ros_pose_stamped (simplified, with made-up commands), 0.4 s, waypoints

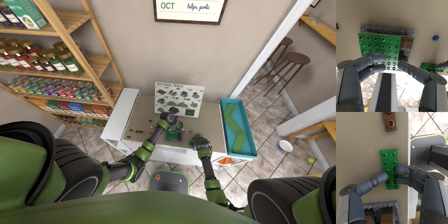R 403 -178 19, 0 0 -100, -100 4 0, 15, tips 0 -16 130, 12 16 131, -12 16 131. L 463 -11 93, 0 0 -100, 2 -100 0, 22, tips 0 20 130, 12 -19 132, -12 -20 131. Base. Camera 102 8 946, 54 7 -84, 13 -99 0
right_pose: {position: {x: 0.4034, y: -0.1780, z: 0.0194}, orientation: {x: -0.694, y: 0.720, z: 0.001, w: 0.001}}
right_gripper: {position: 0.0149}
right_thumb: {thumb_x: 0.0000, thumb_y: -0.0162, thumb_z: 0.1295}
right_index: {index_x: 0.0115, index_y: 0.0158, index_z: 0.1309}
right_middle: {middle_x: -0.0115, middle_y: 0.0158, middle_z: 0.1309}
left_pose: {position: {x: 0.4633, y: -0.0110, z: 0.0925}, orientation: {x: -1.000, y: -0.010, z: 0.001, w: 0.000}}
left_gripper: {position: 0.0221}
left_thumb: {thumb_x: 0.0000, thumb_y: 0.0200, thumb_z: 0.1303}
left_index: {index_x: 0.0115, index_y: -0.0189, index_z: 0.1316}
left_middle: {middle_x: -0.0115, middle_y: -0.0195, middle_z: 0.1313}
base: {forward: 0.0000, left: 0.0000, turn_left: 0.000}

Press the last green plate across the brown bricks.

right_pose: {position: {x: 0.4033, y: -0.1780, z: 0.0190}, orientation: {x: -0.694, y: 0.720, z: 0.001, w: 0.001}}
right_gripper: {position: 0.0000}
right_thumb: {thumb_x: 0.0000, thumb_y: -0.0082, thumb_z: 0.1250}
right_index: {index_x: 0.0115, index_y: 0.0094, index_z: 0.1277}
right_middle: {middle_x: -0.0115, middle_y: 0.0089, middle_z: 0.1278}
left_pose: {position: {x: 0.4628, y: -0.0104, z: 0.1047}, orientation: {x: -1.000, y: -0.010, z: 0.002, w: 0.001}}
left_gripper: {position: 0.0181}
left_thumb: {thumb_x: 0.0000, thumb_y: 0.0182, thumb_z: 0.1301}
left_index: {index_x: 0.0115, index_y: -0.0174, index_z: 0.1308}
left_middle: {middle_x: -0.0115, middle_y: -0.0179, middle_z: 0.1310}
base: {forward: -0.0001, left: 0.0001, turn_left: 0.000}
